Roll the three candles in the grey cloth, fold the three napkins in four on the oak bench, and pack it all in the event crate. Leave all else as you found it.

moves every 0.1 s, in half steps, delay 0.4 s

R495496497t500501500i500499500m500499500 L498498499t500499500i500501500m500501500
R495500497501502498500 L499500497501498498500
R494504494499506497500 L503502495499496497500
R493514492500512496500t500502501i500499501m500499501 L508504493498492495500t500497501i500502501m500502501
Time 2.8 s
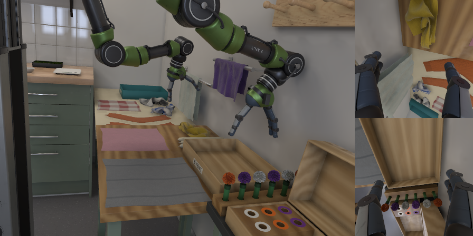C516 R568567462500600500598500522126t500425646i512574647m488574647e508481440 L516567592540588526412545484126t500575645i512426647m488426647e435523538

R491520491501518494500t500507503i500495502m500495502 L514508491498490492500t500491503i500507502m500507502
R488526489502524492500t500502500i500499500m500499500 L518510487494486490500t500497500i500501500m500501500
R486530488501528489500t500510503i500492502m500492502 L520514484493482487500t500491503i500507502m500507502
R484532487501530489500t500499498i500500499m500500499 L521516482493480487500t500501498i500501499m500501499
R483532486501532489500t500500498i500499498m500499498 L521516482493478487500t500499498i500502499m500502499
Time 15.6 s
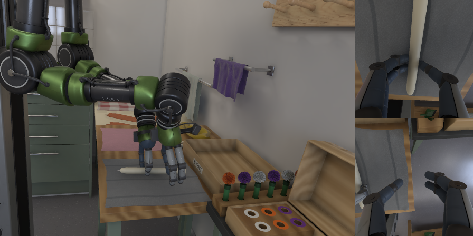C516 R505587417519598497530491405045t500469646i512531646m488531646e415528416 L486607459507600501524500403017t500516644i512483646m488483646e408529520

L497506501
L499504502501500498500
hold
L497502501
hold
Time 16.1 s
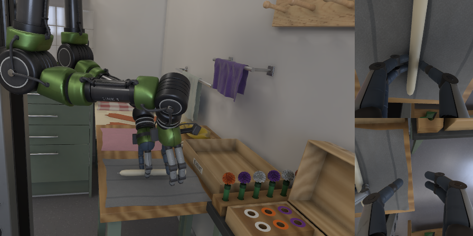C516 R505587417519598497530491405045t500469646i512531646m488531646e415528416 L486609459509600502525499403017t500516644i512483646m488483646e407529520

hold
hold
hold
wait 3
L497500501m500506498
Lt500499500i500502500m500502500
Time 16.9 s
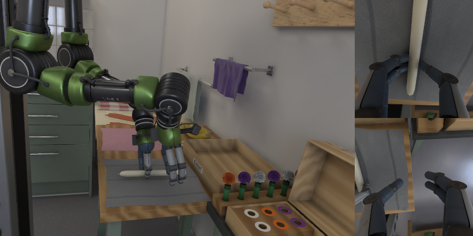C516 R505587417519598497530491405045t500469646i512531646m488531646e415528416 L486609459509600502524500403017t500516644i512483646m488483646e407529520

Lt500504501i500497500m500497500
Lt500506502i500496501m500496501
Lt500505501i500496501m500495501
Lm500495501
Lt500503500i500497500m500493501
Li500498500m500493501
L499496502t500501500m500493501
L499488502
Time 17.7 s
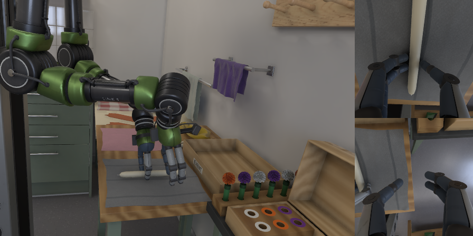C516 R505587417519598497530491405045t500469646i512531646m488531646e415528416 L486609459509600502524500403024t500522645i512479647m488482646e407529520

L499474502
L497456501m500501500
L497456501m500503500
L497470501
hold
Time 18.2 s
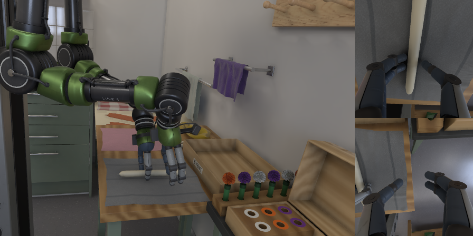C516 R505587417519598497530491405045t500469646i512531646m488531646e415528416 L486609459509600502524500403031t500524646i512477647m488475647e407529520

hold
hold
hold
hold
L498498499
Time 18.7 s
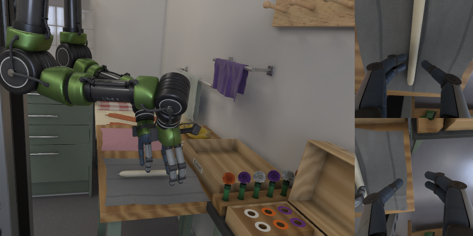C516 R505587417519598497530491405045t500469646i512531646m488531646e415528416 L486602459509600502525500403030t500524646i512477647m488476647e405529521

L501498498
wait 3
L498494512
L499490527
L502484547
L507482563499500502500
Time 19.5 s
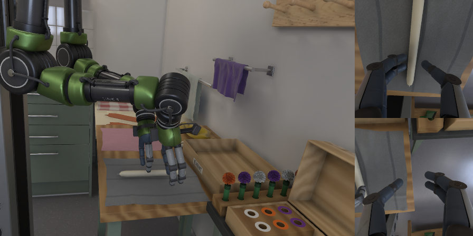C516 R505587417519598497530491405045t500469646i512531646m488531646e415528416 L486602459509600502524500403030t500524646i512477647m488477647e406529521

L512478579
L515476590
L520474595501500503500
L521476595
L525480593
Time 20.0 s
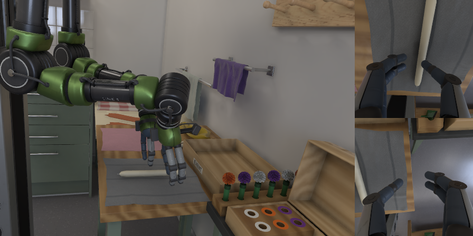C516 R505587417519598497530491405045t500469646i512531646m488531646e415528416 L487599467509600502524500403030t500524646i512477647m488477647e403529523

L528486592
L530490591
L532494592
L534498593500498500500
L538500595
